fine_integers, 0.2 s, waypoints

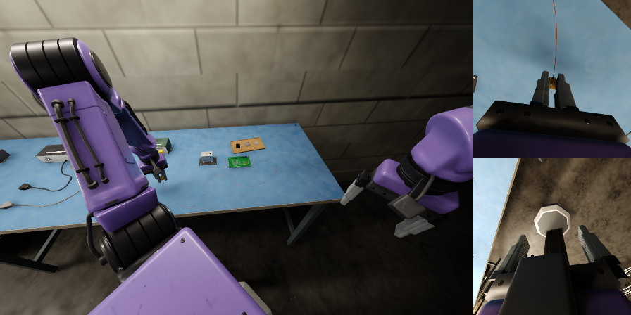R 419 -63 326, 0 0 -100, 0 -100 0, 94. L 206 598 71, 0 -1 -100, -93 36 -1, 15. Base. Camera 109 55 654, 52 46 -72, 67 -74 0
41914,-6324,32619,-31401,32,-13,9400,20580,59831,7129,17708,-25907,154,1550,0,0,0

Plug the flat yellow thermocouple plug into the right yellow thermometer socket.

41957,-6427,32608,-31404,34,7,9400,24417,71214,5583,14916,-27667,9,42,14,0,-1
